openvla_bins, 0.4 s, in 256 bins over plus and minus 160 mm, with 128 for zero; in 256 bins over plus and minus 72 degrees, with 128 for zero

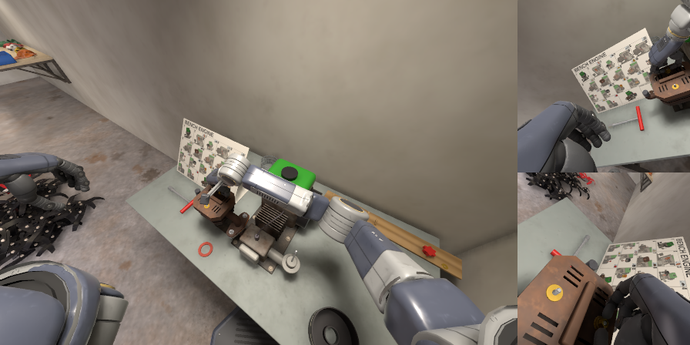R -142 75 662, 9 59 80, -79 -45 42, 5, tips 18 33 106, 19 61 108, 6 44 69, -10 40 61, -21 40 55. L -410 50 375, 0 68 73, -25 71 -66, 35, tips 15 -22 124, 21 -72 126, 4 -72 125, -13 -73 121, -28 -74 110. Base. Head 5 47. Camera 722, 0 -68 -73

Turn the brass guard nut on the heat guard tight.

125 128 128 128 87 84 0 128 132 128 128 124 128 128 128 132 128 128 132 128 128 132 127 128 128 128 128 128 94 128 128 128 128 128 128 128 128 128 128 128 128 128 128 128 128 128 128 128 128
